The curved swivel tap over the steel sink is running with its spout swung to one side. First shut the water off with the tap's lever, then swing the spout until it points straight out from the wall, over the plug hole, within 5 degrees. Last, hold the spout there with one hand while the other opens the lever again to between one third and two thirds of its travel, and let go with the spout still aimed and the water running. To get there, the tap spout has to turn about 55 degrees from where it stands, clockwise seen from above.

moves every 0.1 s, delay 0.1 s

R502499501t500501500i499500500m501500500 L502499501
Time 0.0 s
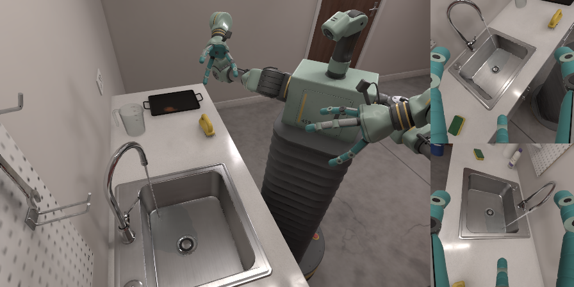C542 R502612476488550414401498512142t500418647i571541647m429541647e513647553 L572605375426558534529481594142t500582647i571459647m429459647e661619333

R501500498t500504501i495497502m505497502
R499502494501499499500t500515504i480489505m520489505
R494507485502498498500t500504500i497498500m503498500
R489513475503497496500t500502499i500500498m500500498
R484520464505495494500t500503497i505503496m495503496
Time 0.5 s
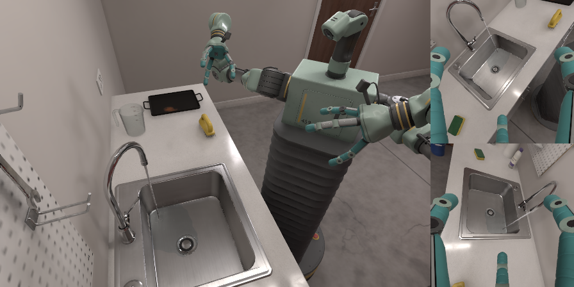C542 R501613474490551415401499511123t500428649i559534650m441534650e512647552 L572605375426558534528480594142t500582647i571459647m429459647e661619333

R480526455506494492500t500501499i500500498m500500498
R478531449506494491500t500508499i493496499m507496499e475493484
R478534447505494490500t500506501i491495502m509495502e474493482
R478536446504494490500t500516501i480488502m520488502e474492481
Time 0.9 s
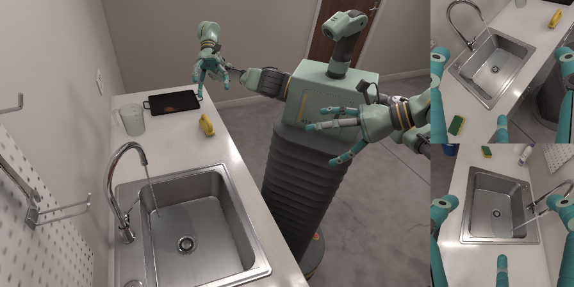C542 R494621461500557418400507505126t500429647i561535647m439535647e506644549 L572605375426558534528480594142t500582647i571459647m429459647e661619333

R478537446503494490500t500503500i496498500m504498500e474489480
R478538447502495490500t500505499i495497498m505497498e475488480
R478539447501496490500t500502499e474487478
R479540448500497490500t500507499e474486476
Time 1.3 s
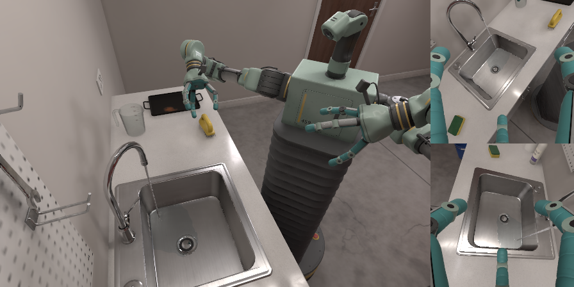C542 R486634442513559421402519498102t500439647i550529648m450529648e497641542 L572605375426558534528480594142t500582647i571459647m429459647e661619333

R479542448499497490500t500508500i496498500m504498500e473484473
R479543449499498490500t500510500i496497500m504497500e473484471
R480544449498500491500t500508500i495497500m505497500
R481544450498502491500t500507500i491495500m509495500
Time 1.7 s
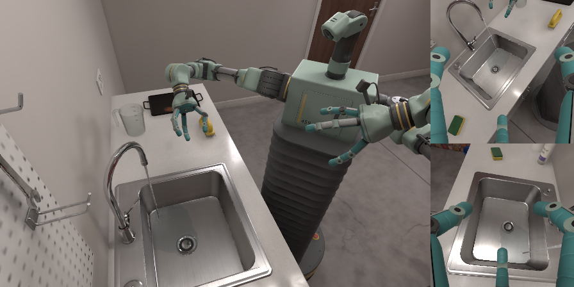C542 R479648424524557421405531494090t500449647i546527647m454527647e488636534 L572605375426558534528480594142t500582647i571459647m429459647e661619333

R482545451498503491500t500505500i495497500m505497500
R483545452498505492500t500504500i491495500m509495500
R483546453499508493500t500505500i495497500m505497500
R484546454499511495500i493496500m507496500
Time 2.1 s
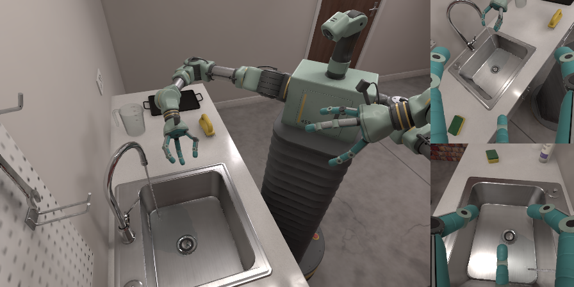C542 R473663407529552420409542494073t500456647i539522647m461522647e479629522 L572605375426558534528480594142t500582647i571459647m429459647e661619333

R485547454500514496500t500511498i489493497m511493497e479488448 Le499501499
R485546456501517497500t500504500i497498500m503498500
R486544459501520498500t500505500i496498500m504498500
R487539466500522500500t500510501i493496501m507496501
